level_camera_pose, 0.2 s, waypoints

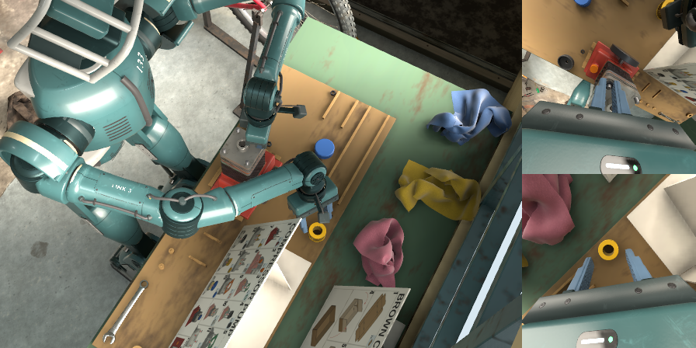R 121 1609 588, 13 97 -22, -87 0 -50, 58. L -11 1469 735, 0 100 0, -20 0 -98, 12. Base. Camera 1696, -1 91 40, 100 1 0
R530902397513597478413500450058 L497867434500600500480500402012 B500500500

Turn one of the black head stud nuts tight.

L497867434500600500433500426000
